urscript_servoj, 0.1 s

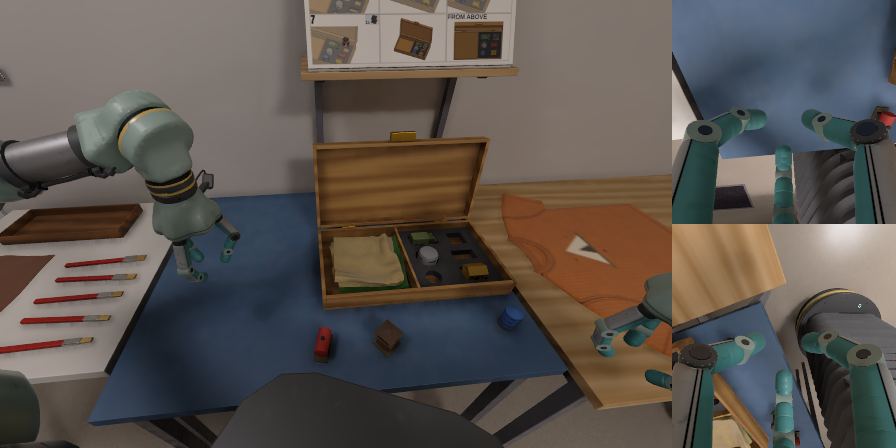R joints 105 68 -90 125 -119 121 46, 371 -327 155, -1 0 -100, -87 49 1, 40, tips 0 -29 147, 24 14 146, -24 14 146. L joints 107 69 -90 127 -119 122 -30, 362 329 162, 0 0 -100, 69 -73 0, 39, tips 0 28 146, 24 -14 146, -24 -14 147. Torso joints 261. Base. Head 15 40. Camera 106 22 526, 74 20 -64, 26 -97 0
servoj([1.8274, 1.1856, -1.5697, 2.1843, -2.0772, 2.1174, 0.7967]) # right
rq_move(182) # right
set_thumb([0.000, -0.029, 0.147]) # right
set_index([0.024, 0.014, 0.146]) # right
set_middle([-0.024, 0.014, 0.146]) # right
servoj([1.8588, 1.2071, -1.5735, 2.2132, -2.0707, 2.1349, -0.5296]) # left
rq_move(185) # left
set_thumb([0.000, 0.028, 0.146]) # left
set_index([0.024, -0.014, 0.146]) # left
set_middle([-0.024, -0.014, 0.147]) # left
set_torso([0.261])
set_base([0.000, 0.000, 0.0000])
set_head([0.2609, 0.6967])

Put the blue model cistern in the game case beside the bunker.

servoj([1.7545, 1.0505, -1.5897, 2.0749, -2.1055, 2.0554, 0.8042]) # right
rq_move(174) # right
set_thumb([0.000, -0.031, 0.147]) # right
set_index([0.027, 0.015, 0.146]) # right
set_middle([-0.027, 0.015, 0.146]) # right
set_thumb([0.000, 0.027, 0.146]) # left
set_base([0.000, 0.000, 0.0005])
